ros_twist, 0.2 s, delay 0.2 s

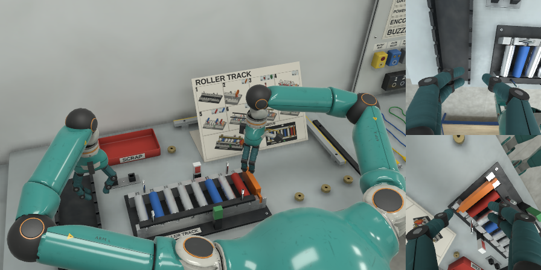R 461 -69 142, 0 1 -100, -79 62 1, 63, tips 0 -46 146, 12 34 147, -12 34 147. L 447 403 172, 0 0 -100, 0 -100 0, 31, tips 0 25 145, 12 -24 147, -12 -24 147. Base. Camera -404 377 1003, 75 -25 -62, -31 -95 0

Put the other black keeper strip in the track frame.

right_twist: {linear: {x: 0.101, y: -0.260, z: -0.050}, angular: {x: 0.01, y: -0.02, z: -0.72}}
right_gripper: {position: 0.044}
right_thumb: {thumb_x: 0.000, thumb_y: 0.013, thumb_z: -0.002}
right_index: {index_x: 0.000, index_y: -0.005, index_z: 0.000}
right_middle: {middle_x: 0.000, middle_y: -0.010, middle_z: 0.000}
left_twist: {linear: {x: 0.000, y: 0.000, z: 0.000}, angular: {x: 0.00, y: 0.00, z: 0.00}}
left_gripper: {position: 0.032}
left_thumb: {thumb_x: 0.000, thumb_y: 0.000, thumb_z: 0.000}
left_index: {index_x: 0.000, index_y: 0.000, index_z: 0.000}
left_middle: {middle_x: 0.000, middle_y: 0.000, middle_z: 0.000}
cmd_vel: {linear: {x: 0.000, y: 0.000}, angular: {z: 0.00}}
